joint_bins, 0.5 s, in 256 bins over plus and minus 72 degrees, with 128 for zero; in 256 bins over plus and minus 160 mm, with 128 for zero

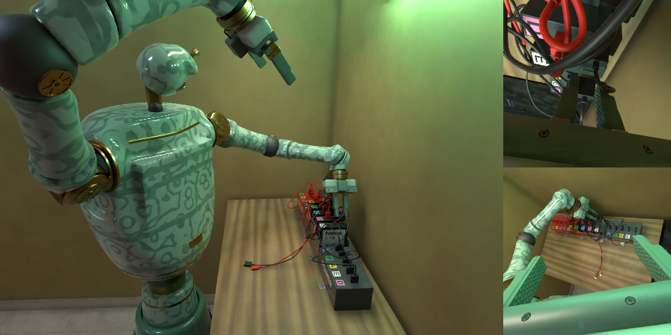R joints 144 26 -87 91 -68 77 4, 384 36 692, 23 68 -69, 80 -54 -27, 110. L joints 34 64 -28 88 117 -87 -27, 488 397 191, 24 -44 -86, 87 49 -1, 21. Torso joints 363. Base. Camera 645 -542 700, -46 82 -34, 88 48 -2

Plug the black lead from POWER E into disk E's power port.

128 128 128 128 128 128 128 255 127 127 128 127 127 129 126 0 128 128 128 128
